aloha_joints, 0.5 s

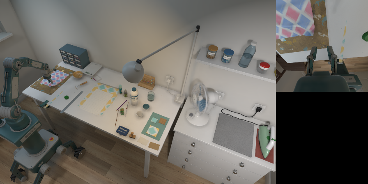R joints -16 34 102 1 43 21, 510 143 112, 0 1 -100, -9 -100 -1, 28. Base. Camera -332 -1291 1404, 62 31 -72, 45 -89 0
[-0.278, 0.598, 1.787, 0.012, 0.755, 0.358, 0.40, 0.000, 0.000, 0.000]

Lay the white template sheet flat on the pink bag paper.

[-0.034, 0.518, 1.930, 0.005, 0.690, 0.094, 0.36, 0.000, 0.000, 0.000]
